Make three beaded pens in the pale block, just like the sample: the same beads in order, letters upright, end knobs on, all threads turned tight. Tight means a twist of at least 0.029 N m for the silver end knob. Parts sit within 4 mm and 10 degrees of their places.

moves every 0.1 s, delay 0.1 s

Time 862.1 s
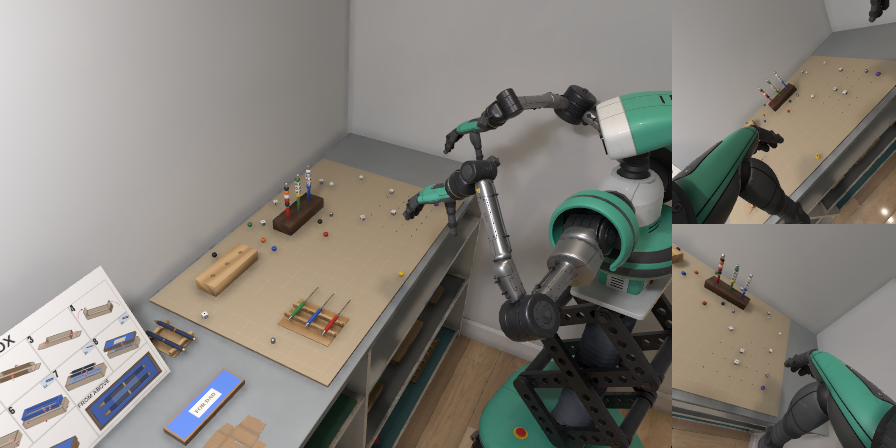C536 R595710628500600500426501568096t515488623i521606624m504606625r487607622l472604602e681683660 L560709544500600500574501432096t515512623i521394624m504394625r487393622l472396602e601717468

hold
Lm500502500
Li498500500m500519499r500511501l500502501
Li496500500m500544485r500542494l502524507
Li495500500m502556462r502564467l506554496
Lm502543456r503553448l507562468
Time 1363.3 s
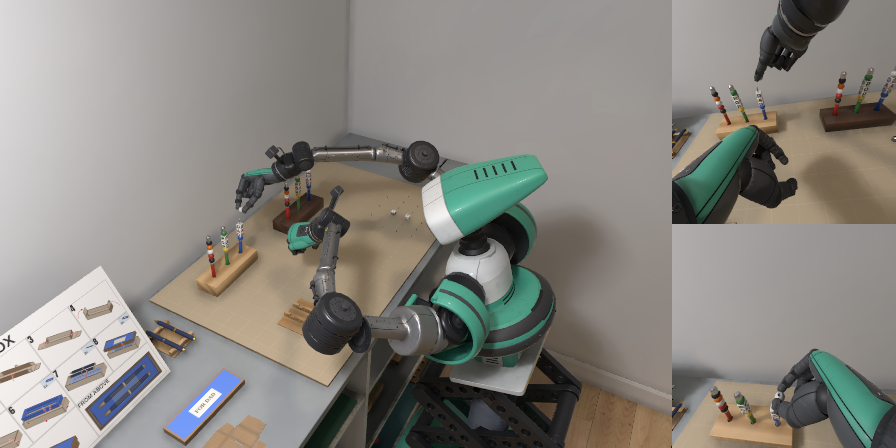C536 R435725581458576451424500565003t516533624i516558626m506544568r490541560l478540554e557702605 L480744566512588545596500474012t515472624i515434625m506456574r490460566l478461559e498705452

R498509497
R500509499
R500509500
R499510500
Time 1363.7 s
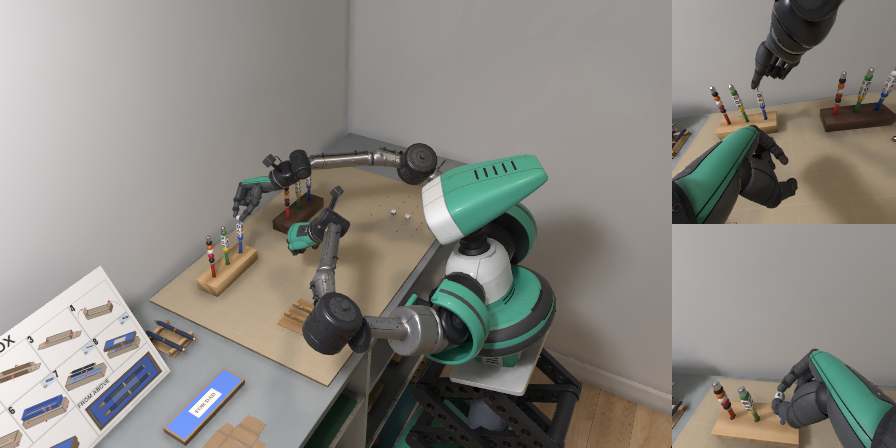C536 R434730578458576451424500565003t516533624i516558626m506544568r490541560l478540554e557703603 L480744566512588545596500474012t515472624i515434625m506456574r490460566l478461559e498705452

R499507500
hold
R501500500
hold
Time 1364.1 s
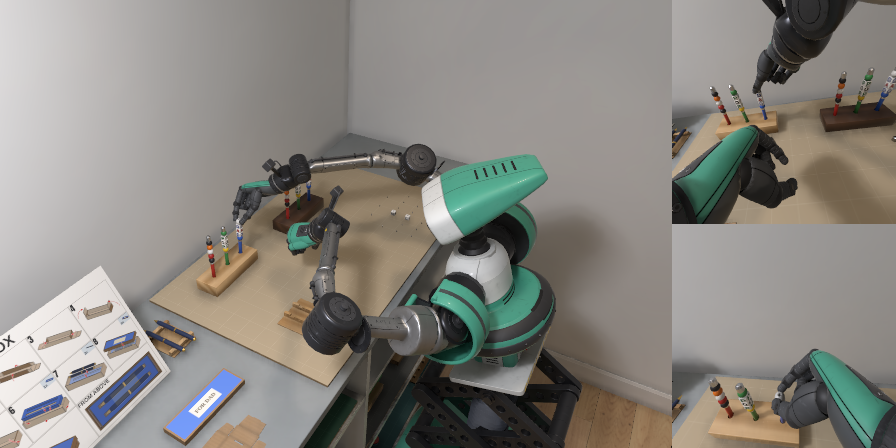C536 R433733578458576451424500565003t516533624i516558626m506544568r490541560l478540554e556704604 L480744566512588545596500474012t515472624i515434625m506456574r490460566l478461559e498705452

hold
hold
Rt500503499i500497499 L502494490
Rt499500500i500499500 L504489478
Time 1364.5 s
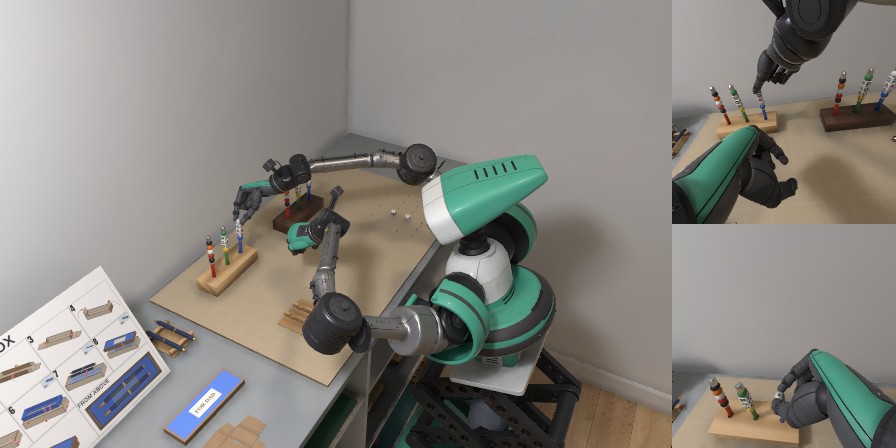C536 R434733578458576451424500565003t516533624i516558626m506544568r490541560l478540554e556704604 L480744566512588545596500474012t515472624i515434625m506456574r490460566l478461559e498705452

Rt500499500i500501500 L505484470501500500500
Rt500499500i500502500 L506482466e510518470
Rt500498500i500502500 L506480463e510524470
R501499501t500497500i499503500 L506479461e512524471
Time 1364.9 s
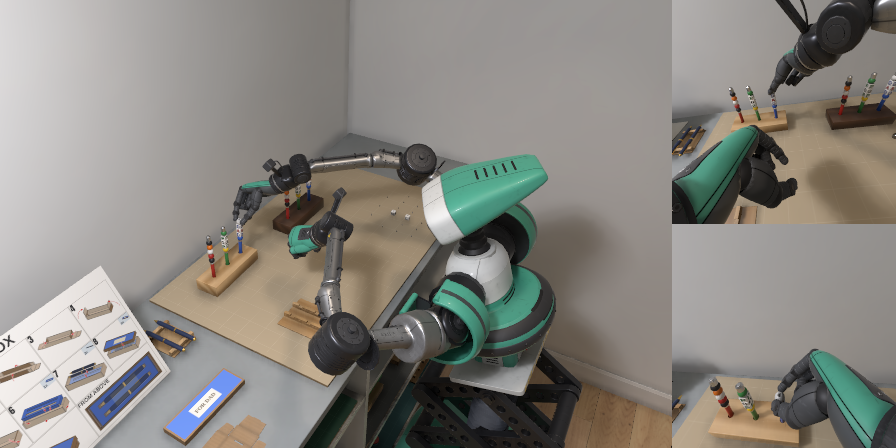C536 R434733578458576451424500565005t516532625i516559626m506544568r490541560l478540554e556704604 L482738554512588546597501474012t515472624i515434625m506456574r490460566l478461559e502710441

R505496506t500495500i499507500m500500502r500500502l500500502 L507479461
R511492512t500497500i500506500m500499504r500498503l501499503 L507480464
R515484515t500499500i500504500r500498503 L506483469
R515478512499500501500m500499504r500499503l501499503e515487511 L505486474
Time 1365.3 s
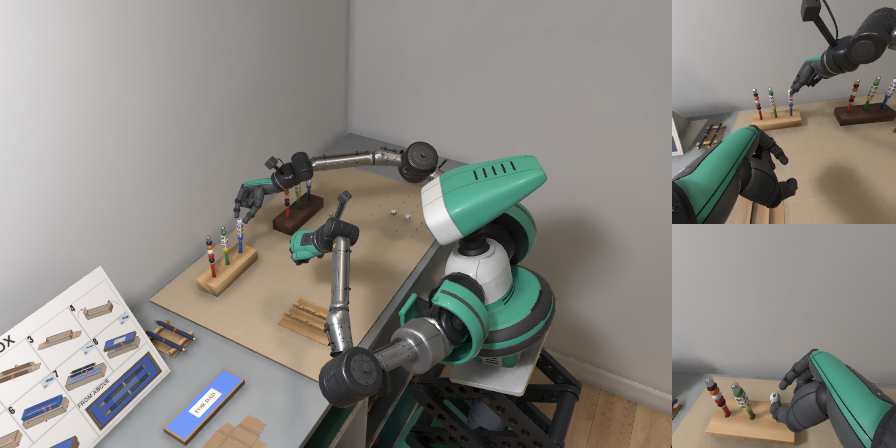C536 R436732580458576451424500565012t516527625i515565626m506544570r490541561l478540556e559702607 L484729537512588546597500474012t515472624i515434625m506456574r490460566l478461559e508719429

R511487491494500505500m500500502e513486507 L504489480
R506499468490500509500t499501500m500500502r500500502l500500502 L502492485
R503512457488500510500r500500502e504495500 L501496492
R503518455488500510500i500499499e499502501 L500498498
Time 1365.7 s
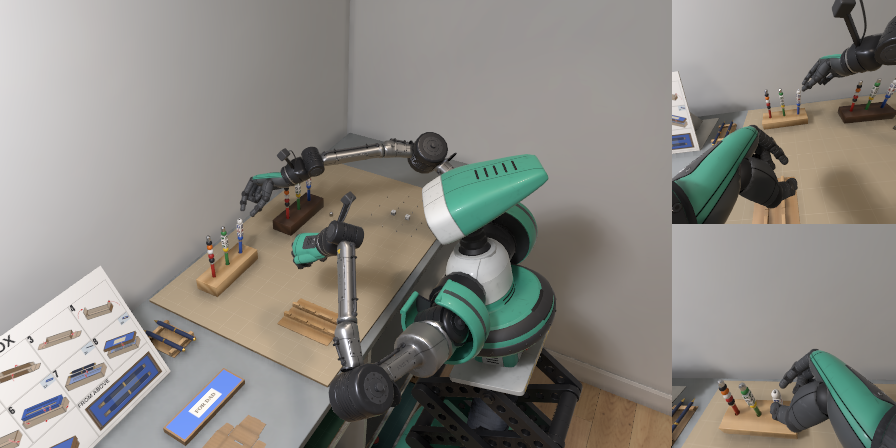C536 R440726577452569446424499565012t516528625i515566626m506543573r490540564l479539559e564697610 L486725528512588546597500474012t515472624i515434625m506456574r490460566l478461559e512723424

R504523457488500510500e494513505
R504522458488499509500e489524508
R503520463489499508500e485535510
R502514470491500508500e486541511 Le500499500
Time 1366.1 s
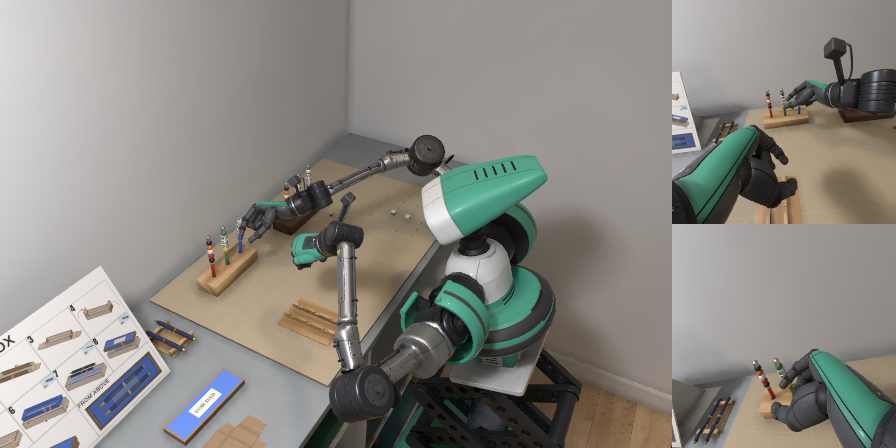C536 R441735557444551435424500565010t515529625i516565625m506543574r490540566l479539559e562702612 L486724528513588546596500474012t515472624i515434625m506456574r490460566l478461559e512724424

R502511478493500506500e488541509
R501507485495500505500e491533505
R500505492497501503500
hold
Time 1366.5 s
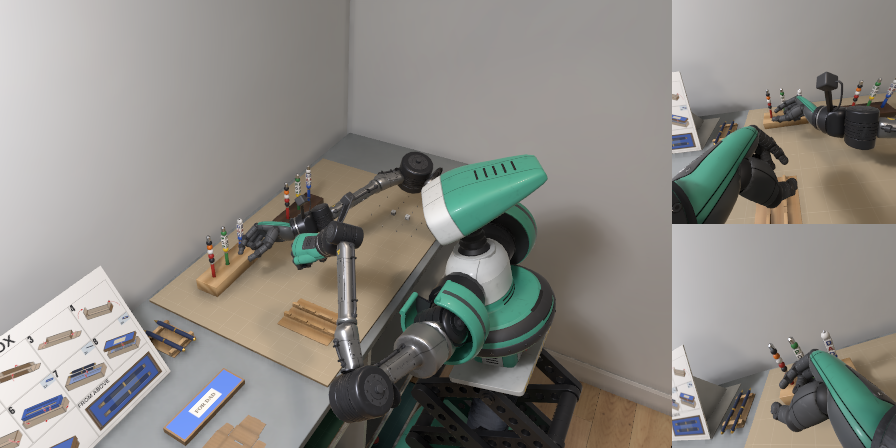C536 R442739547441540430424500565010t515529625i516565625m506543574r490540566l479539559e557718615 L486724528513588546596500474012t515472624i515434625m506456574r490460566l478461559e512724424

hold
hold
hold
hold
hold
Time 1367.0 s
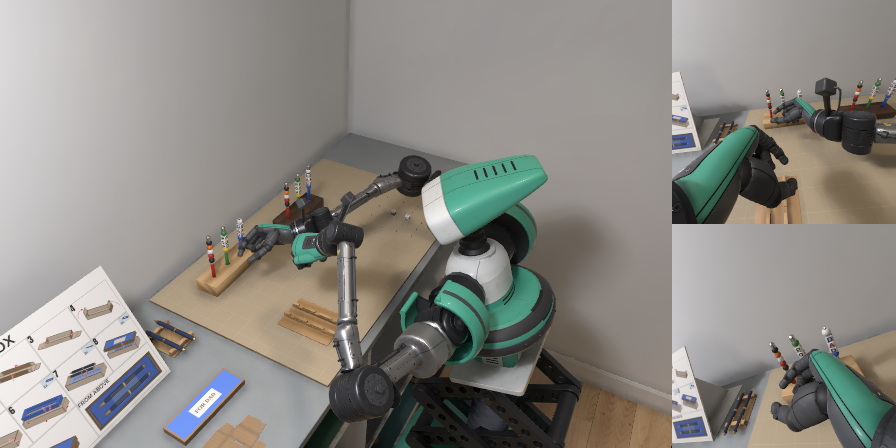C536 R442740546439537430424500565010t515529625i516565625m506543574r490540566l479539559e556719615 L486724528513588546596500474012t515472624i515434625m506456574r490460566l478461559e512724424

R500500500
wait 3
B499499495
B495496481
B490492464
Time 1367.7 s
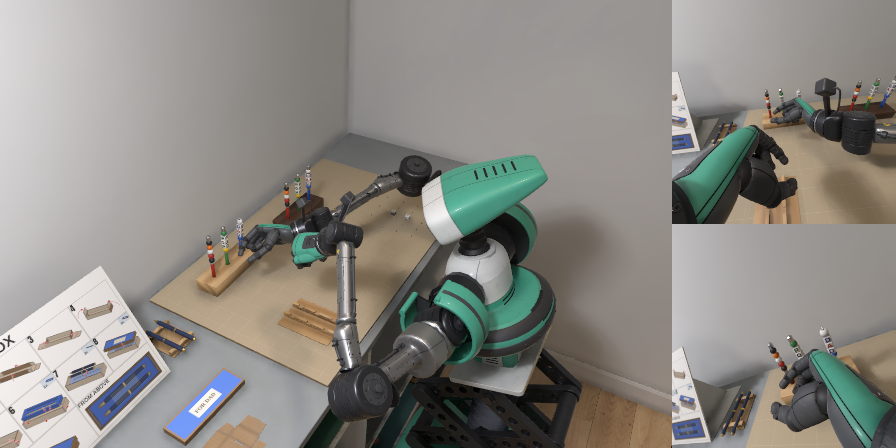C536 R442740547438538431425500566010t515529625i516565625m506543574r490540566l479539559e557720616 L486724529513588546596500472012t515472624i515434625m506456574r490460566l478461559e511724425

R503498503 B487490454
B488490455
B491493467
L497501498500500500500
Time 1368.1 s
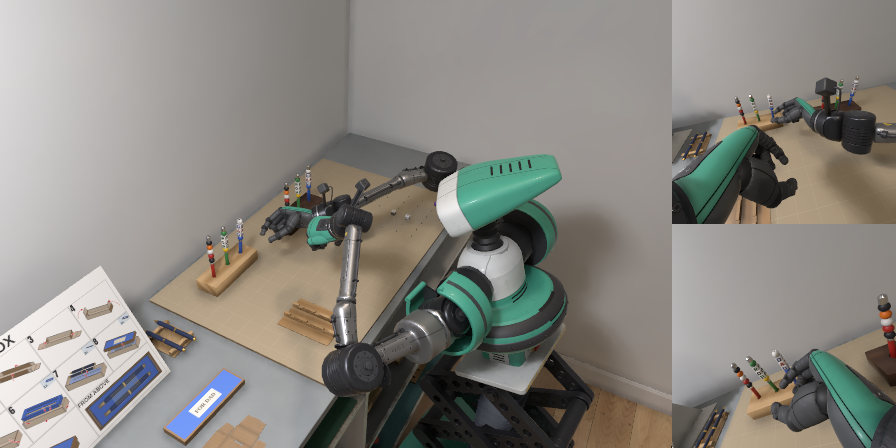C536 R455739570430537439434499575010t515529625i516565625m506543574r490540566l479539559e576720622 L497724546519588543592500460012t515472624i515434625m506456574r490460566l478461559e507724438

hold
hold
hold
hold
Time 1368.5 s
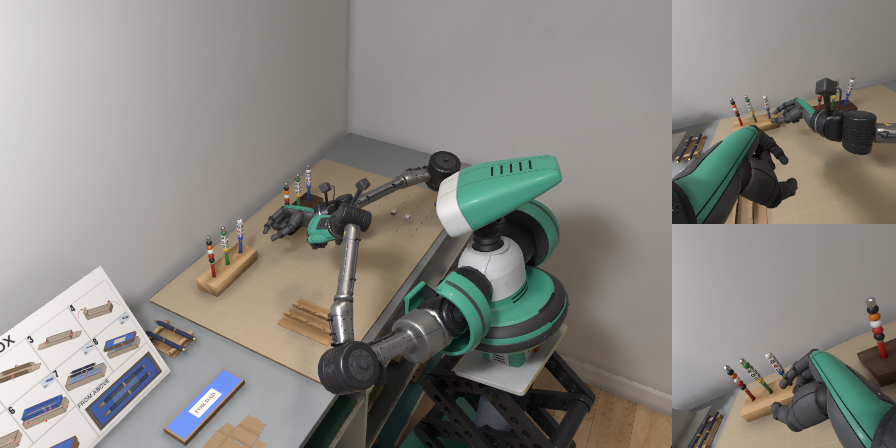C536 R455740571429538440435500576010t515529625i516565625m506543574r490540566l479539559e580720622 L496725546519588543591500459012t515472624i515434625m506456574r490460566l478461559e506724440

L502499500
hold
hold
hold
